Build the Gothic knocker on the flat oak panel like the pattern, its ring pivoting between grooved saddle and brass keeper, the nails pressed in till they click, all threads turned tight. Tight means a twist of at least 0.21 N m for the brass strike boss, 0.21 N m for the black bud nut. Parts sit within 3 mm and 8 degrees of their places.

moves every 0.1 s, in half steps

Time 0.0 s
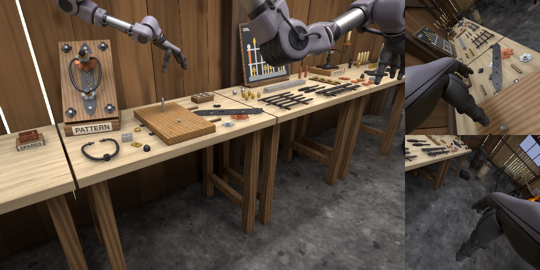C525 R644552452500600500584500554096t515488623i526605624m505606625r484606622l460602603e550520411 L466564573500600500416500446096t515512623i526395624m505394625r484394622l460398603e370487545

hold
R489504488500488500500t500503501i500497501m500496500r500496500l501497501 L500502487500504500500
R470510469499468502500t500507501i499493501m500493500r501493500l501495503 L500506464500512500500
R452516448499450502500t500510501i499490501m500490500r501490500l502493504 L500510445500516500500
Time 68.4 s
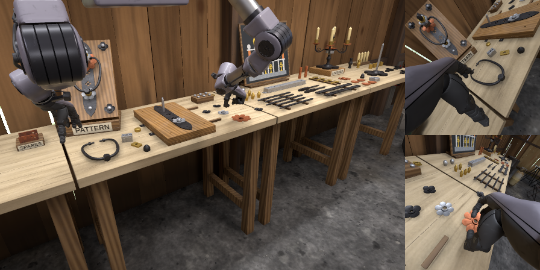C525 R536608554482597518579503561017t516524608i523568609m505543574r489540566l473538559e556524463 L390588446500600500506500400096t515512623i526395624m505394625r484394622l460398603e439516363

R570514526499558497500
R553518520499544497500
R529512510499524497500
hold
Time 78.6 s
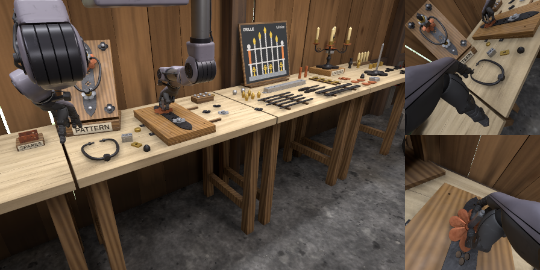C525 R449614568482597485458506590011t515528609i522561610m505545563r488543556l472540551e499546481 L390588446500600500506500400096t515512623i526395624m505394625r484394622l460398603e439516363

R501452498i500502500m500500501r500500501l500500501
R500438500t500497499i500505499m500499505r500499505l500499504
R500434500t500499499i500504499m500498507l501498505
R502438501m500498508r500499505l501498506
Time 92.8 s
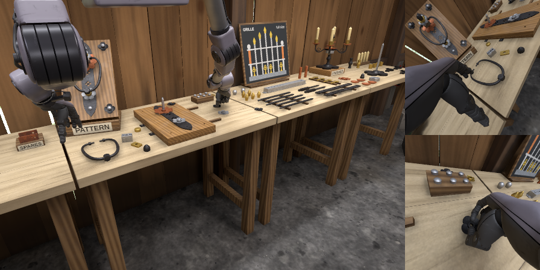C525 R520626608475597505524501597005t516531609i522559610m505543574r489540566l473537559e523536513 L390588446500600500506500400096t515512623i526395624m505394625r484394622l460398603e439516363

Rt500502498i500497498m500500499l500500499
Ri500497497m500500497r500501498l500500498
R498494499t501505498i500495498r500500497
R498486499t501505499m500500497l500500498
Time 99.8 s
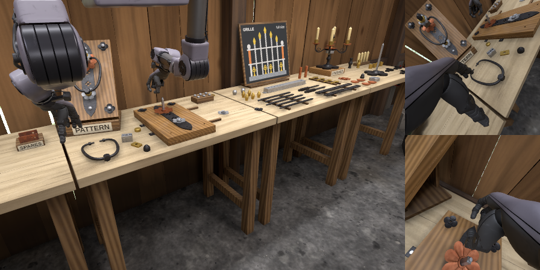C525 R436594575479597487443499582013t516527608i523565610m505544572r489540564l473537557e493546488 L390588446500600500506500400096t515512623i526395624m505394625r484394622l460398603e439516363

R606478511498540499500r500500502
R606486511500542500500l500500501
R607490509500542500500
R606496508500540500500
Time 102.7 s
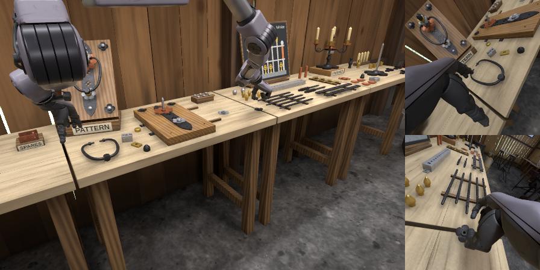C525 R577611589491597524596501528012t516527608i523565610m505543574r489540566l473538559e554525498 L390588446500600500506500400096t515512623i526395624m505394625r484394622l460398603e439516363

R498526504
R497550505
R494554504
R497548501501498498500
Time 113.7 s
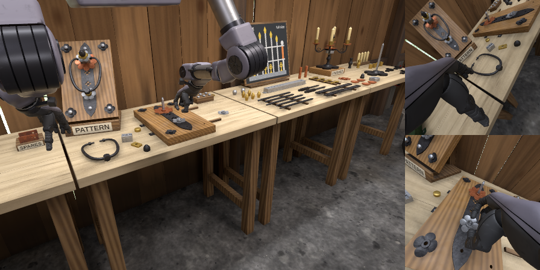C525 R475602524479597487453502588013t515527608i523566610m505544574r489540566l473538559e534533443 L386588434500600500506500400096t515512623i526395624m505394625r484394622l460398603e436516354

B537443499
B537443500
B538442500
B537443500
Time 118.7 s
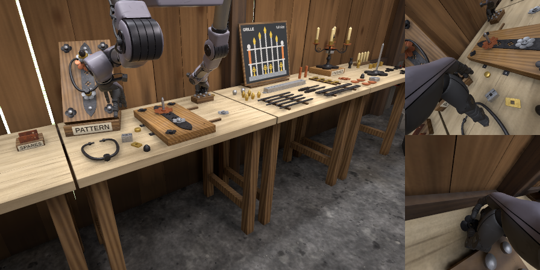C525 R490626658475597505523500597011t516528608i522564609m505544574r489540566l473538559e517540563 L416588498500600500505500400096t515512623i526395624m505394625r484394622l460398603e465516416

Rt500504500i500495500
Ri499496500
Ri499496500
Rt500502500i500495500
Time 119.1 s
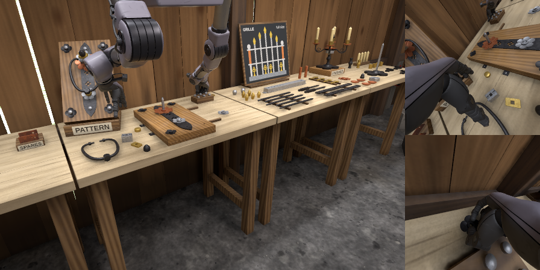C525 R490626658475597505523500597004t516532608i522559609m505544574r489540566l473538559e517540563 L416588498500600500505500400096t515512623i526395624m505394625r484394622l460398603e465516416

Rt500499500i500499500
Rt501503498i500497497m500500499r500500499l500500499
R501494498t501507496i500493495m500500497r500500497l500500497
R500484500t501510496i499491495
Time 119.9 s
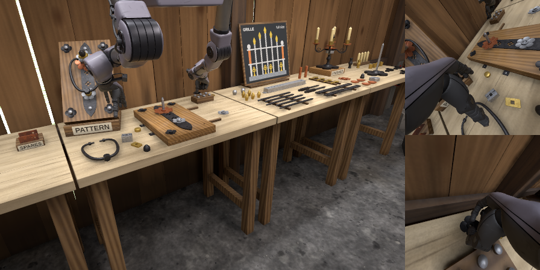C525 R490620657475597505523500597004t516532608i522557610m505544570r489540561l473538556e520542558 L416588498500600500505500400096t515512623i526395624m505394625r484394622l460398603e465516416

R499438502m500500497r500501497l500501498
R499452502t501506497i500494496m500500497l500501498
R500470500t501507497m500500497r500501498l500501498
Rt501508496i500493495m500500497r500501498l500501498
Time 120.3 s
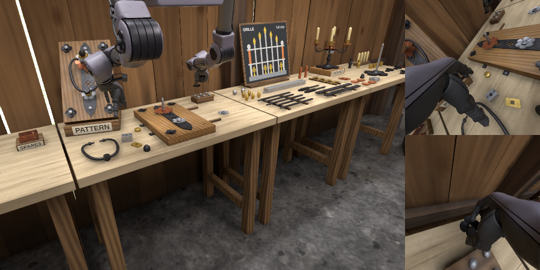C525 R490607657476597506523500597004t516532609i522557610m505544565r488541558l473539553e523543555 L416588498500600500505500400096t515512623i526395624m505394625r484394622l460398603e465516416

Rt501509495i499492495m500501498
Rt501510495i499491495m500501498r500501499l500501499
Rt501511495r500501499l500501499
Rr500501499
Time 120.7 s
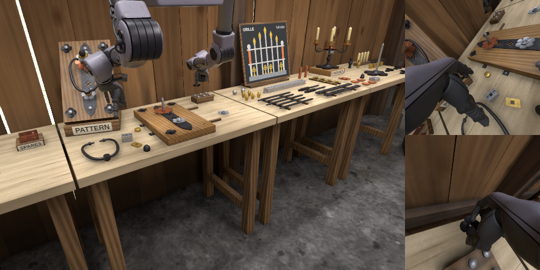C525 R490607657475597505523500597004t515532609i522557610m505545563r488542556l472540551e523543555 L416588498500600500505500400096t515512623i526395624m505394625r484394622l460398603e465516416

Ri499490494 B498504500
B494515500
B489530500
Rt501509496i499492495 B485543500
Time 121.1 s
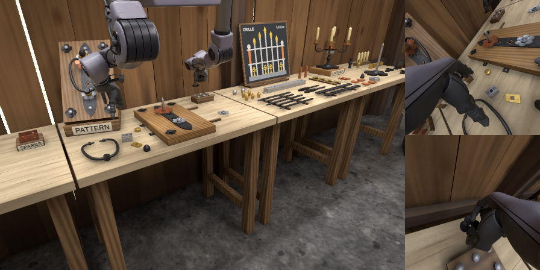C525 R487607653476597505523500597004t515532609i522558610m505545563r488543556l472540551e519543550 L412588494500600500505500400096t515512623i526395624m505394625r484394622l460398603e461516411

Rt501506497i500494497 B482550501
Rt501505498i500495498 B482549501
Rm500500501 B484541500
Ri500495497r500500501 B489528500
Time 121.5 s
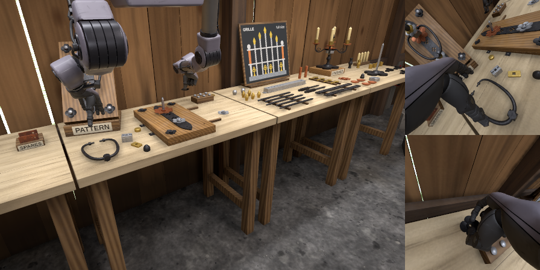C525 R472607635475597505523501597004t516532609i522557610m505545563r488543556l472540551e505543533 L398588475500600500506500400096t515512623i526395624m505394625r484394622l460398603e447516393

Rl500500501 B495513500
hold
hold
hold
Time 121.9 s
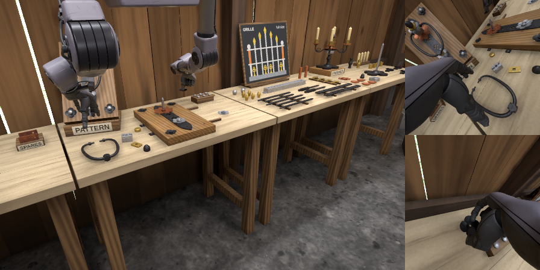C525 R471607633476597506523500597005t516532609i522557610m505545563r488543557l472540552e503543530 L396588473500600500506500400096t515512623i526395624m505394625r484394622l460398603e445516390

hold
R498500499
hold
hold
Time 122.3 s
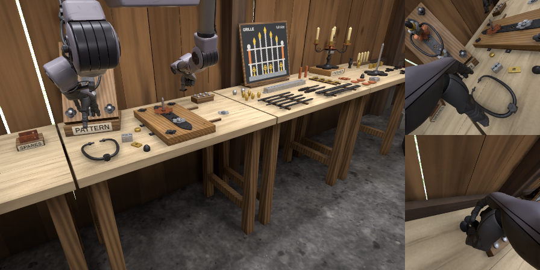C525 R471607632475597505523500597005t516532609i522557610m505545563r488543557l472540552e503543531 L396588473500600500506500400096t515512623i526395624m505394625r484394622l460398603e445516391

R509500469498484499500
R519500436498468499500
R528502411498458499500
R528502402496452498500t501506497i500494497
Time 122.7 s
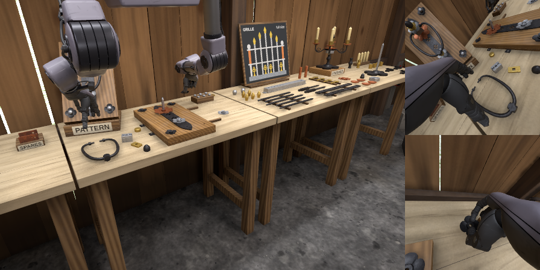C525 R475607618476597499499501600005t516532609i522557610m505545563r488543557l472540552e512545521 L396588473500600500506500400096t515512623i526395624m505394625r484394622l460398603e445516391

R528500400496448498500t501508496i500493496r500500499l500500499
R528502398496448498500i500492495m500500499
R529502396496448498500t501510496i499491495
R529502401496450498500t501511495i499490494
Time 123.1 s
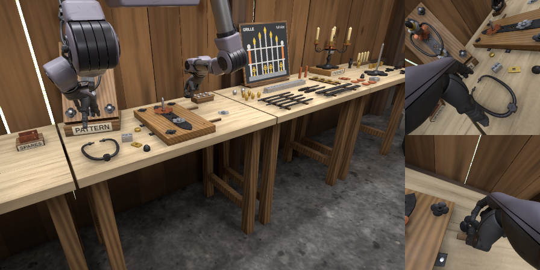C525 R481608596481597488463504593004t515532609i522557610m505545563r488543556l472540551e529543507 L396588473500600500506500400096t515512623i526395624m505394625r484394622l460398603e445516391

R528502400496450498500
R529502396496448498500
R529502396497448496500
R529504396499448497500
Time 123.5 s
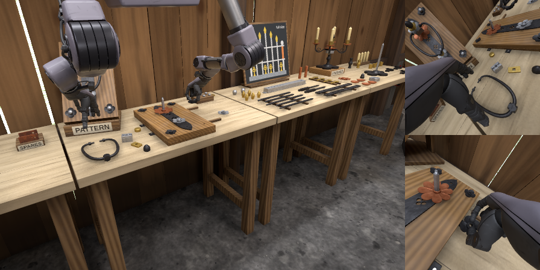C525 R486608577488598482435506576004t515532609i522557610m505545563r488543556l472540551e543538498 L396588473500600500506500400096t515512623i526395624m505394625r484394622l460398603e445516391

R528504395498448499500
R528504398497450496500
R528506398497448496500
R528506395499448497500
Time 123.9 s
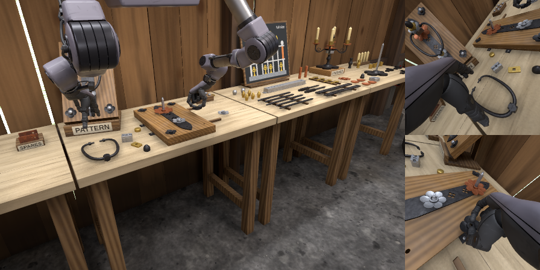C525 R493609552499598479410508542004t515532609i522557610m505545563r488543556l472540551e553531489 L396588473500600500506500400096t515512623i526395624m505394625r484394622l460398603e445516391

R527506397499450497500
R527510397499450497500
R525514405499454497500
R524516416499460497500
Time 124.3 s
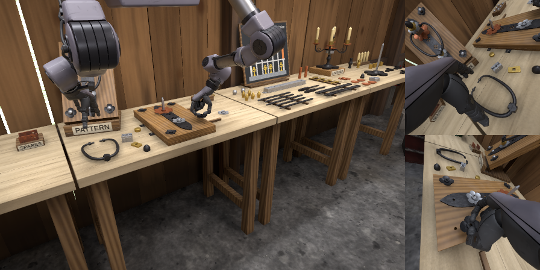C525 R499611530508598481401510509004t515532609i522557610m505545563r488543556l472540551e556526479 L396588473500600500506500400096t515512623i526395624m505394625r484394622l460398603e445516391

R516518445499474497500
R505522476498488499500t501509496i499492495
R500514496500496500500t501508496i499493496
Rt501505498i500495498
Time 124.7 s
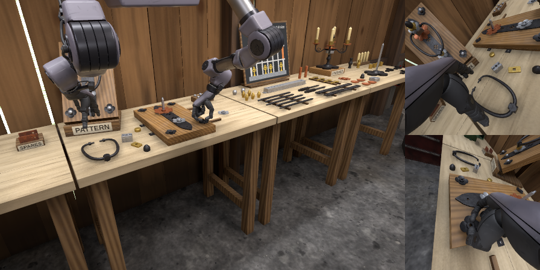C525 R500614525510598482401510499004t515532609i522557610m505545563r488543556l472540551e553526476 L396588473500600500506500400096t515512623i526395624m505394625r484394622l460398603e445516391

hold
Rm500500501r500500501
Ri500495497
hold
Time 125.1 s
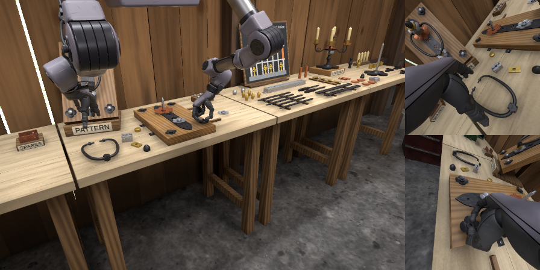C525 R500614525510598482401510499004t515532609i522557610m505545563r488543556l472540551e553526475 L396588473500600500506500400096t515512623i526395624m505394625r484394622l460398603e445516391

R501500503
hold
R501500503
hold
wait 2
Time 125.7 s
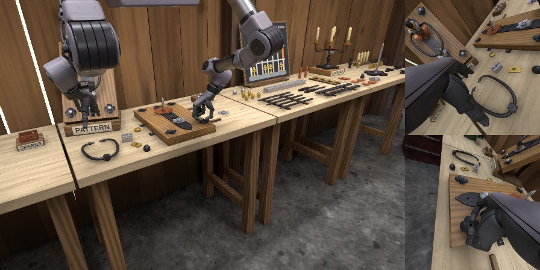C525 R500614526510598482401510500004t515532609i522557610m505545563r488543557l472540551e553526476 L396588473500600500506500400096t515512623i526395624m505394625r484394622l460398603e445516391

R500502500499500502500
R500504500498500504500
R500506500
R500508500
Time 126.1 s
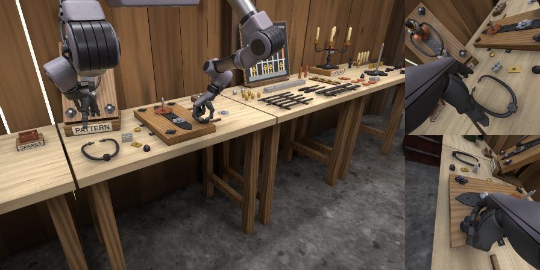C525 R500615526509598481400509499004t515532609i522557610m505545563r488543557l472540551e554526477 L396588473500600500506500400096t515512623i526395624m505394625r484394622l460398603e445516391

R500508500
R499508502
hold
hold
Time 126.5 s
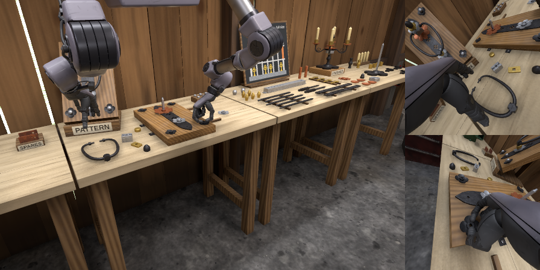C525 R500617526509598481400509499005t515532609i522557610m505545563r488543557l472540551e553527477 L396588473500600500506500400096t515512623i526395624m505394625r484394622l460398603e445516391

R500500500t501507497i500495497
hold
Rm500500499r500500499
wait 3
Rt501504498i500497498
Rt500501500i500499500
Rt500499500i500501500
R500498500
R501484503
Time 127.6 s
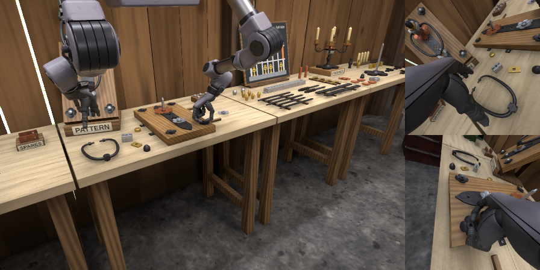C525 R500616526509598481400509499005t515531609i522558610m505545563r488543556l472540551e553527477 L396588473500600500506500400096t515512623i526395624m505394625r484394622l460398603e445516391

R500468509t500497500i500504500m500499504r500499503l500499503
R498468530502504501500t500495500i501508500m500498507r500498506l501498505
R497476556503508504500t500494500i501509500m500499509r500497507l501498506
R495480582504510504500t500496500r500498506l500499505
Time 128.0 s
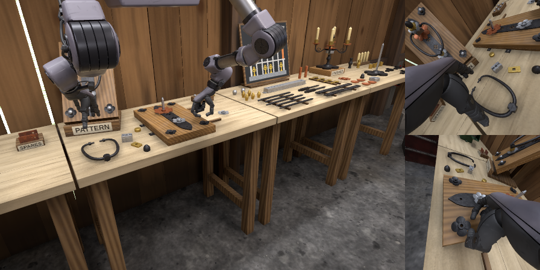C525 R500611532507598482400508502012t515527609i522565610m505543569r489541561l473538555e558525482 L396588473500600500506500400096t515512623i526395624m505394625r484394622l460398603e445516391

R494482598505512503500m500501505r500500505l500500504
R491484603505514503500
R491486603504516504500m500500502
R493488604506516505500r500500501
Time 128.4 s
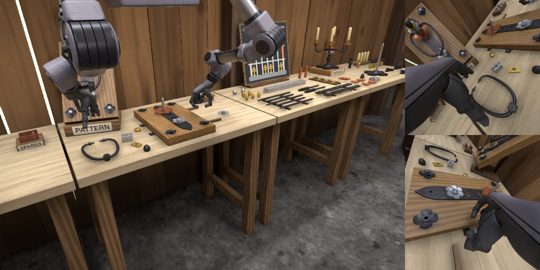C525 R498607553503599485401505512016t515525609i523568610m505544574r489540566l473538559e561527498 L396588473500600500506500400096t515512623i526395624m505394625r484394622l460398603e445516391

R493488604507514504500
R492490601507514504500t500501500
R492490601507514504500
R491490603505514503500
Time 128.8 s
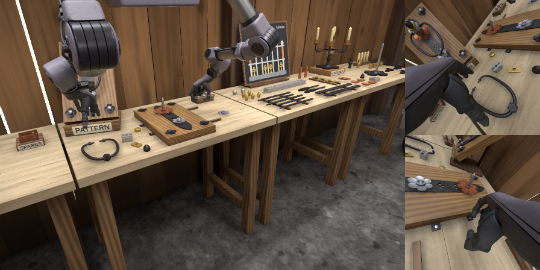C525 R496605576499599489403501523016t515525609i523568610m505543574r489540566l473538559e558529512 L396588473500600500506500400096t515512623i526395624m505394625r484394622l460398603e445516391

R491492603506514501500
R491492603508514502500
R491494603508514502500
R491494603508514502500
